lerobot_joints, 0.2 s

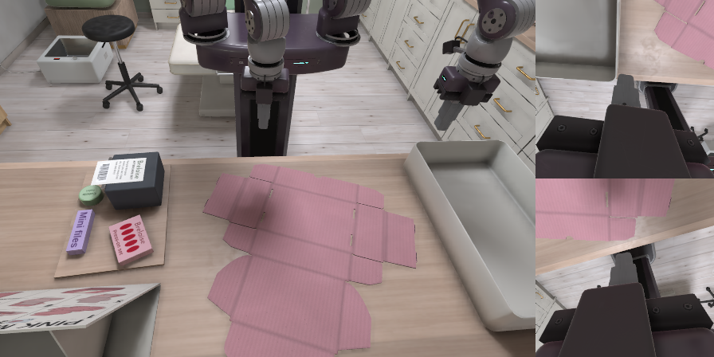R joints -24 15 22 109 1 35 30, 377 -48 1010, -1 0 -100, -12 -99 0, 0. L joints 24 19 22 94 0 46 -30, 426 350 1037, -1 0 -100, -12 -99 0, 0. Torso joints 753. Base. Camera 927 -103 1446, -65 9 -76, 8 100 5
{"right_j1.pos": -23.6, "right_j2.pos": 14.8, "right_j3.pos": 21.9, "right_j4.pos": 108.5, "right_j5.pos": 0.5, "right_j6.pos": 35.0, "right_j7.pos": 29.8, "right_grip.pos": 0, "left_j1.pos": 23.6, "left_j2.pos": 18.8, "left_j3.pos": 21.6, "left_j4.pos": 93.6, "left_j5.pos": -0.4, "left_j6.pos": 46.2, "left_j7.pos": -30.0, "left_grip.pos": 0, "t1.pos": 752.9, "forward.pos": 0.0, "left.pos": 0.0, "turn_left.pos": 0.0}

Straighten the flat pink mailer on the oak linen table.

{"right_j1.pos": -20.2, "right_j2.pos": 17.7, "right_j3.pos": 24.4, "right_j4.pos": 108.2, "right_j5.pos": -0.1, "right_j6.pos": 29.4, "right_j7.pos": 29.4, "right_grip.pos": 0, "left_j1.pos": 19.4, "left_j2.pos": 25.6, "left_j3.pos": 22.3, "left_j4.pos": 88.7, "left_j5.pos": 0.0, "left_j6.pos": 43.2, "left_j7.pos": -28.9, "left_grip.pos": 0, "t1.pos": 752.8, "forward.pos": 0.0, "left.pos": 0.0, "turn_left.pos": 0.0}
